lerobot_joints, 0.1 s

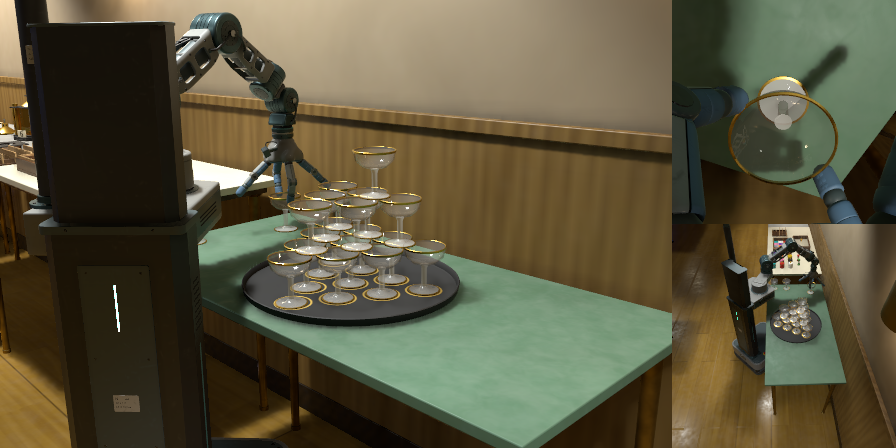R joints -23 55 50 84 0 46 -57, 596 -181 801, 0 0 -100, 91 42 0, 84, tips 0 -52 157, 126 0 136, 0 51 158, -126 0 136. Torso joints 584. Base. Camera -1318 -444 1227, 96 6 -26, 6 -100 -2
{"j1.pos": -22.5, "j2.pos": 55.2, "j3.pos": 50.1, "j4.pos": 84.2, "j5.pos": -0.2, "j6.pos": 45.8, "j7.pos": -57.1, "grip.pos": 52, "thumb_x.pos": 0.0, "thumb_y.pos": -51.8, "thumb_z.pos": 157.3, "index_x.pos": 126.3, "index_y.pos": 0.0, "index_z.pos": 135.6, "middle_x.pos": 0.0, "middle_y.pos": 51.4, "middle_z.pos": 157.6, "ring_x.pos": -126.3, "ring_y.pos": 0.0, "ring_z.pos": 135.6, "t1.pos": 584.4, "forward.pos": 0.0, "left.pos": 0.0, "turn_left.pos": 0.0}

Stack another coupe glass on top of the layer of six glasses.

{"j1.pos": -22.6, "j2.pos": 55.3, "j3.pos": 49.6, "j4.pos": 84.4, "j5.pos": -0.2, "j6.pos": 46.1, "j7.pos": -57.1, "grip.pos": 43, "thumb_x.pos": 0.0, "thumb_y.pos": -47.0, "thumb_z.pos": 156.7, "index_x.pos": 126.4, "index_y.pos": 0.0, "index_z.pos": 135.6, "middle_x.pos": 0.0, "middle_y.pos": 43.5, "middle_z.pos": 156.6, "ring_x.pos": -126.4, "ring_y.pos": 0.0, "ring_z.pos": 135.6, "t1.pos": 584.5, "forward.pos": 0.0, "left.pos": 0.0, "turn_left.pos": 0.0}
